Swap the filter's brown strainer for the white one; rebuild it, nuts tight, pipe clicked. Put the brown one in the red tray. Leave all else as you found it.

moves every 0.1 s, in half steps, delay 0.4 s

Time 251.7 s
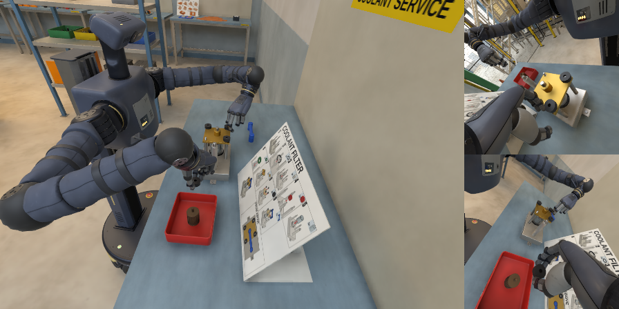C538 R481613363500600500532500595022t514527624i524564626m507564625r490543556l478542551e405594322 L508623455500600500557500582037t515480624i521429625m506427626r490460566l479461559e491597541

L535500530
L551500511m499507499
L557502486
L549504462
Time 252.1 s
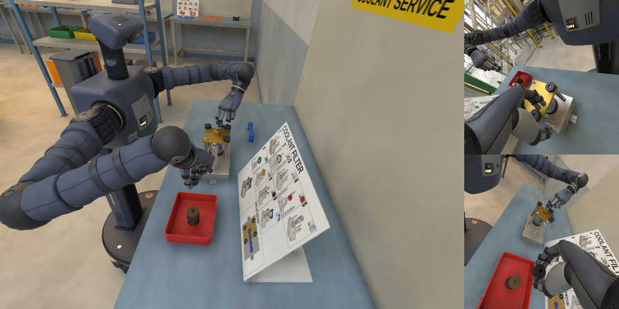C538 R480613363500600500532500595022t515527624i524564626m507564625r490543556l478542551e405594322 L501623464500600500558500582042t515480624i524424626m507422626r490460566l479461559e487598550

L528502449
L504500451m500498500
L477500460i500495501e507492479
L458502472i500492502e500496500
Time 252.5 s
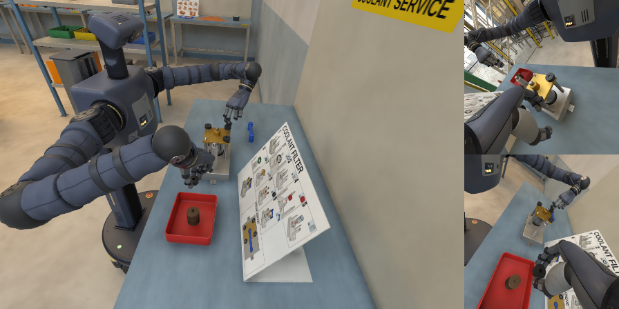C538 R480613364500600499532501595022t515527624i524564626m507564625r490543556l478542551e405594322 L510623467500600499558501582037t515480624i524426625m506430625r490460566l479461559e488598548

L443502489i502488502m500499500e494500517
L439500510i503486502
L452500534
L475500545i500501500
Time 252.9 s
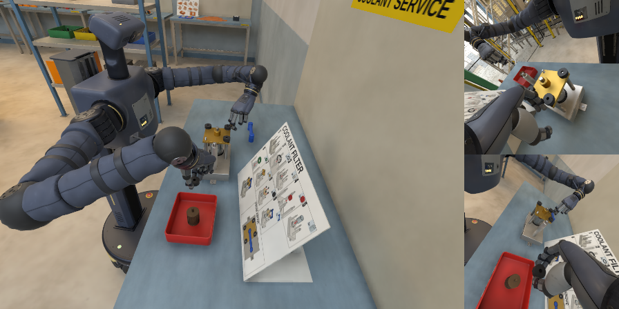C538 R481613363500600499532501595022t515527624i524564626m507564625r490543556l478542551e406594322 L513623458500600500557500582033t515480624i522435624m506428625r490460566l479461559e491597540

L497502548i500504500m500501500
L517500542
L537500531i500503500m500505500
L550500513m499507499
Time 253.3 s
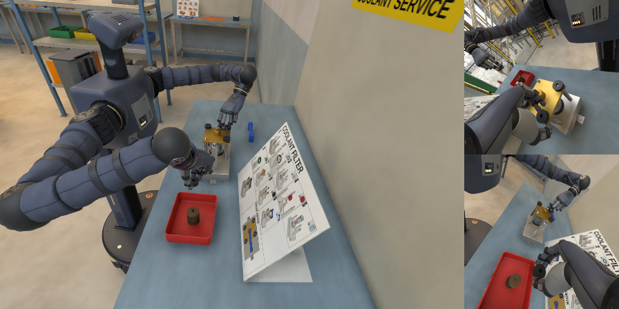C538 R480613363500600500532500595022t515527624i524564626m507564625r490543556l478542551e405594322 L502623459501600500558500582041t515480624i524422626m506426625r490460566l479461559e489597545

L557502486
L549504462e520488452
L528502449m500499500
L503500452m500498501
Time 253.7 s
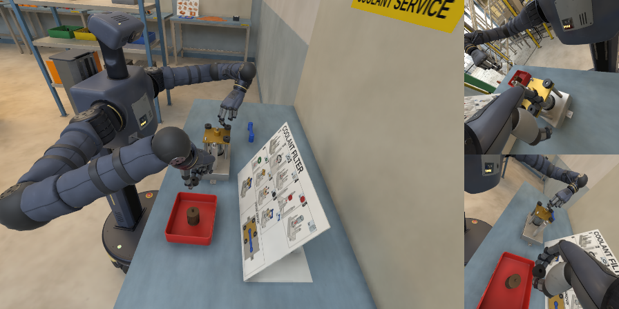C538 R480613363500600500532500595022t515527624i524564626m507564625r490543556l478542551e405594322 L504623468500600500558500581040t515480624i524426626m507424626r490460566l479461559e486599551

L477500460i500495500m500498500
L458502472i501492501m500498500
L442502484i502487502
L441504500i503485502
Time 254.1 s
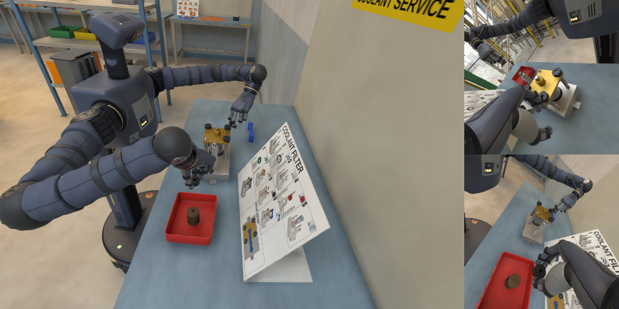C538 R480613363500600500532500595022t515527624i524564626m507564625r490543556l478542551e405594322 L514623461499600500558500582035t515480624i523432625m506429625r490460566l479461559e491597541

L462502510i503492500
Rt501518495i497489497m500493498 Li501501500
Li500504500
Li499505500
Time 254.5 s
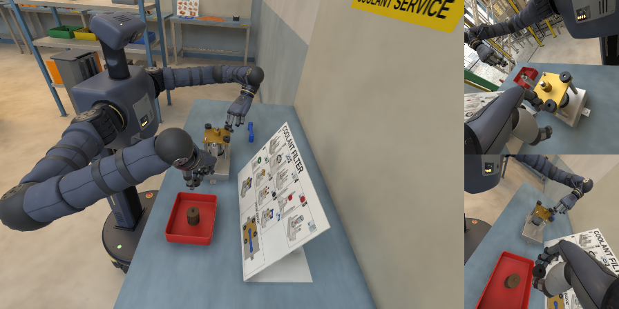C538 R481613363500600500532500595022t515527624i524564626m507564625r490543556l478542551e405594322 L508624455500600500557500582038t515480624i522428625m506427625r490460566l479461559e491598541

hold
L497498500
hold
hold
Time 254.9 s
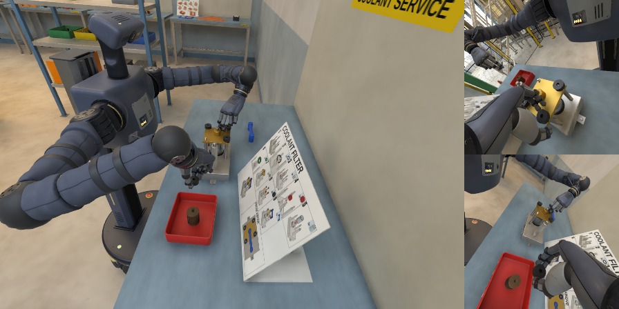C538 R480613363500600499532500595022t515527624i523564626m507564625r490543556l478542551e405594322 L503624457500600500558500582040t515480624i524424626m506427625r490460566l479461559e490598543

R501500501
L500500500
hold
hold
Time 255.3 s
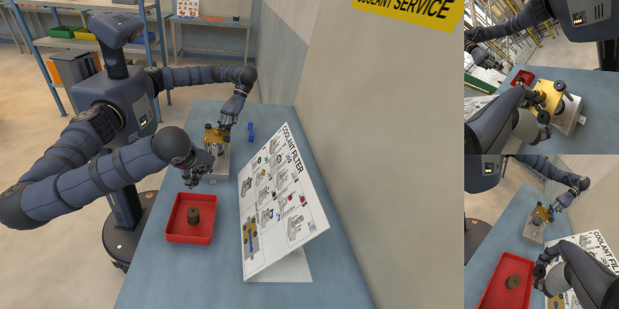C538 R480613363500600500532500595022t515527624i523564626m507564626r490543556l478542551e405594322 L503624456500600500558500582039t515480624i524426626m506427625r490460566l479461559e490598543

hold
L500500500500462500500e487488533
R500500500 L500500500500422500500
L500498503500404500500
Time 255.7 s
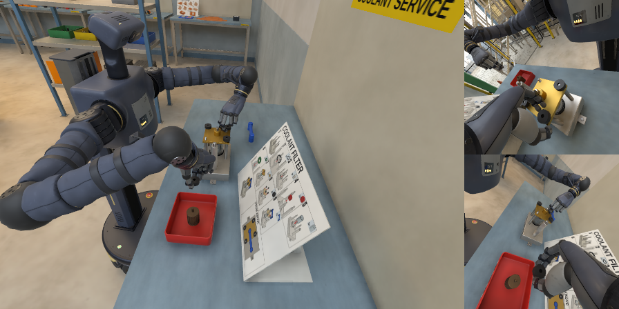C538 R480613363500600500532500595022t515527624i523564626m507564626r490543556l478542551e406594322 L503624456500600500558500582039t515480624i524427626m506427625r490460566l479461559e490598543

L499498501500400500500e467456555
L499498499499402499500
L499498499499406499500
L499500499500408500500
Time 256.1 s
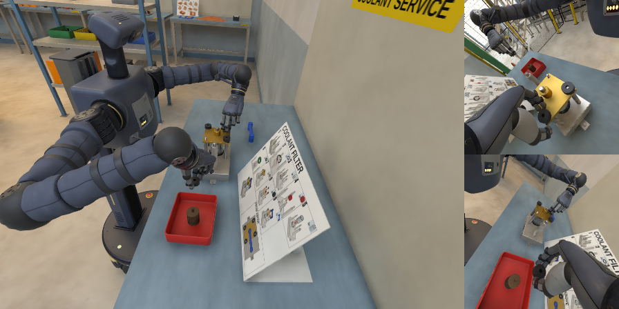C538 R480613363500600500532500595022t515527624i523564626m507564626r490543556l478542551e405594322 L504624456500600501524499597039t515480624i524427626m506427625r490460566l479461559e487596549

L500500500500408500500e499444479
L500500500500406500500e504436459
L499498499500398500500
L499498499500392500500
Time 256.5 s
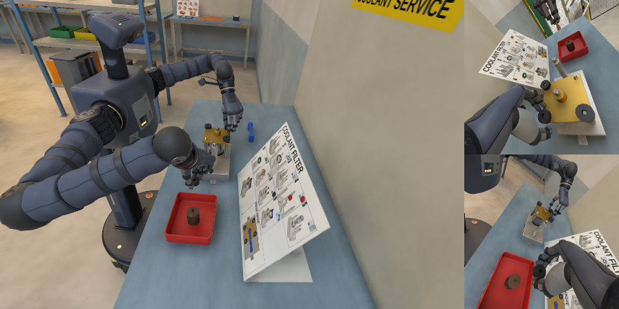C538 R480613363500600500532500595022t515527624i523564626m507564626r490543556l478542551e406594322 L503624456500600501454499589039t515480624i524427626m506427625r490460566l479461559e482587557

L500500500500388500500e518450400
L500500500501388499500
L499500499503388500500e497442387
L497502497503388503500e472416387
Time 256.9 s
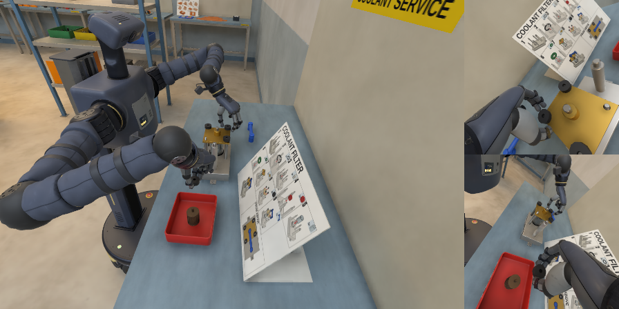C538 R480613363500600499532500595022t515527624i523564626m507564626r490543556l478542551e406594322 L503624456500600500406500535039t515480624i524427626m506427625r490460566l479461559e483575549

L499498499501388501500e469430395
L499496501503388500500e473456405
L499500501501390501500e470466414
L500500500500392500500t500496500i500505500m500504500e476480428
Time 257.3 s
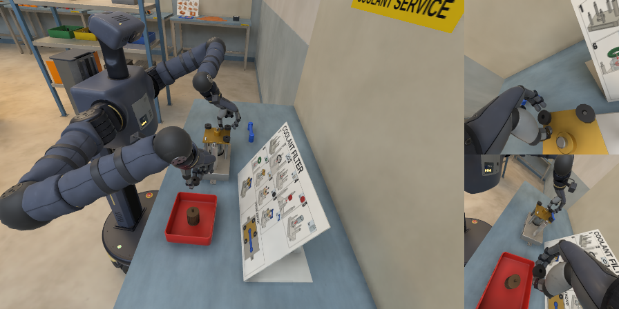C538 R481613363500600499532501595022t515527624i523564626m507564626r490543556l478542551e406594322 L504624456500600499411500454039t515480624i524427626m506427625r490460566l479461559e485564527

L501498499500404500500t500495500m500505500
L500500500501418501500t500495500i500506500e490500459
L499502501500432503500t500495500i500506500m500505500e463472446
L500498500499460499500t500499500i500506500m500505500e466472460
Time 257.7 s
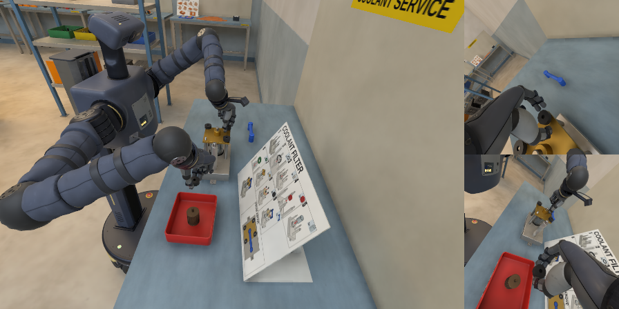C538 R480613363500600499532500595022t515527624i523564626m507564626r490543556l478542551e406594322 L503624456500600500475500403038t515480624i524427626m506427625r490460566l479461559e478552506

L499498499499486499500t501500500i500506500m500505500
L499500501t501496499i500503499m500501499
L500500500499512501500t501488497i499505498m500503498r500500498l500500499
L499500499500552500500t501482495i499507497m500506497r500500497l501500497e514506528
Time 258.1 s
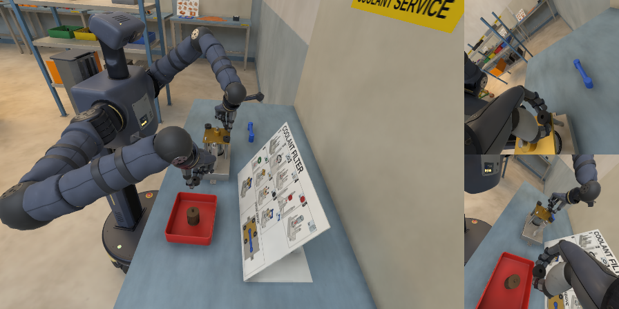C538 R481613363500600499532501595022t515527624i523564626m507564626r490543556l478542551e406594322 L504624456500600500532500405026t514475625i524434626m506433625r490460566l479461559e474550495

L499500501500592500500t501482495i498509497m500507497r500500497e516502547
L500500503500608500500r500500497l501499497
L499498501500612500500r500500497e500486559
Ri499489496m499492496 L499498501500612500500m500506498r500500497l500500498
